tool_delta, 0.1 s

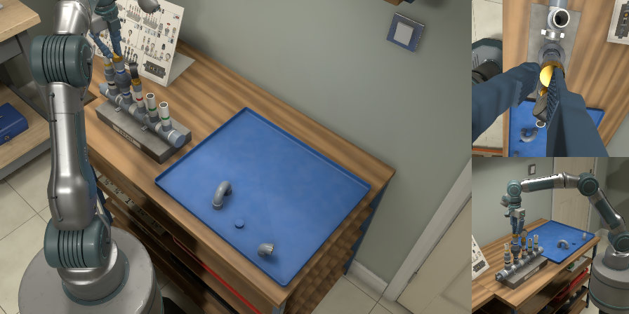R -358 898 1139, 1 100 0, 75 -1 66, 15. Base. Camera 1209, 1 78 63, 100 -1 0

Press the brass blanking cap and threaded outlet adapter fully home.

R501499501501500500500 B500500500
